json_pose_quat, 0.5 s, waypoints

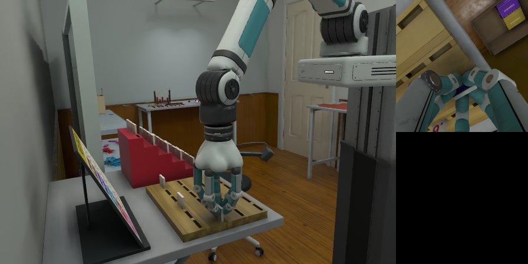R 522 381 30, 0 0 -100, 93 36 0, 15, tips 0 -13 147, 14 -6 147, 9 14 147, -9 13 148, -14 -6 148. Camera 596 968 324, -5 -98 -22, -100 6 -3
{"arm": {"position": [0.522, 0.381, 0.030], "rotation": [0.001, 0.564, 0.826, 0.002], "gripper": 0.015, "thumb": [0.000, -0.013, 0.147], "index": [0.014, -0.006, 0.147], "middle": [0.009, 0.014, 0.147], "ring": [-0.009, 0.013, 0.148], "little": [-0.014, -0.006, 0.148]}}

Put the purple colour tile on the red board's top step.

{"arm": {"position": [0.522, 0.381, 0.037], "gripper": 0.000, "thumb": [0.000, -0.010, 0.144], "index": [0.008, -0.003, 0.143], "middle": [0.006, 0.007, 0.143], "ring": [-0.004, 0.006, 0.143], "little": [-0.008, -0.002, 0.144]}}
